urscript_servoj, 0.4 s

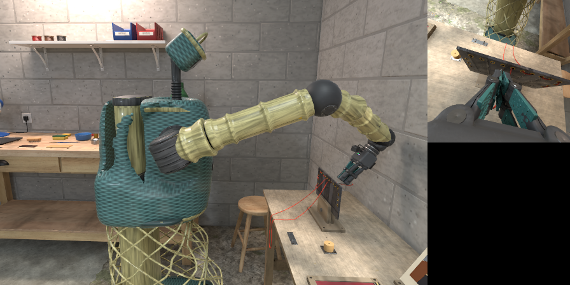R joints 114 5 44 66 -23 -94 36, 778 28 920, -59 1 -81, 0 100 1, 3. Torso joints 545. Base. Camera 259 -1119 1326, -5 98 -22, 100 5 0
servoj([1.9902, 0.0908, 0.7632, 1.1460, -0.4071, -1.6474, 0.6289])
rq_move(248)
set_torso([0.545])
set_base([0.000, 0.000, 0.0000])

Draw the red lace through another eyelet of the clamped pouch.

servoj([1.9988, 0.0920, 0.7622, 1.1628, -0.4085, -1.6348, 0.6356])
rq_move(255)
set_base([0.000, 0.000, 0.0003])
